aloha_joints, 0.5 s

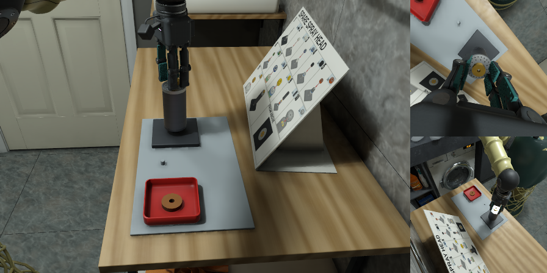R joints 131 2 69 87 -46 -77 46, 643 243 174, 0 1 -100, -43 90 1, 38. Torso joints 424. Camera 644 -502 540, 8 80 -59, 100 -9 2
[2.289, 0.027, 1.200, 1.511, -0.811, -1.345, 0.809, 0.34, 0.424]

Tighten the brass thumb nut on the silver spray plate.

[2.141, 0.070, 1.382, 1.510, -0.987, -1.476, -0.199, 0.34, 0.424]
